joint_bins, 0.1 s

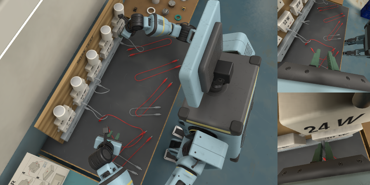R joints 68 30 -32 89 35 -90 27, 644 -286 161, 50 -1 -87, 0 -100 1, 11. L joints 118 83 -89 115 126 -73 -55, 404 307 292, 7 -63 -77, -100 -9 -2, 24. Torso joints 460. Base. Camera 219 489 1446, 13 -34 -93, -92 -39 1

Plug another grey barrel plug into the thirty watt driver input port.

128 128 128 128 128 128 128 0 128 128 128 128 128 128 128 56 128 128 128 128
